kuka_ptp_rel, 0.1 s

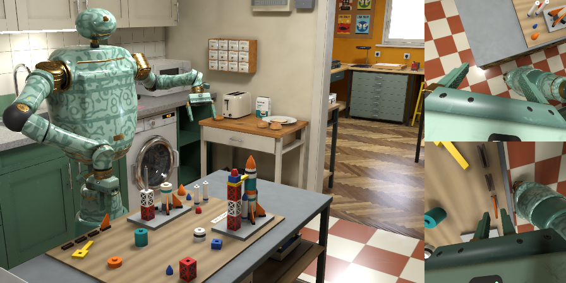R joints 67 57 -101 106 87 -75 -12, 373 -294 89, 0 -1 -100, -100 1 0, 24. L joints -53 48 58 132 109 -88 0, 264 443 271, 43 -25 -87, -51 -86 0, 110. Torso joints 464. Base. Camera 1548 -1287 759, -56 78 -27, 82 58 0

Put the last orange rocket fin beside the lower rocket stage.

R: PTP_REL {A1 -1.31, A2 -0.80, A3 -0.09, A4 -1.58, A5 -1.25, A6 1.47, A7 -0.66}
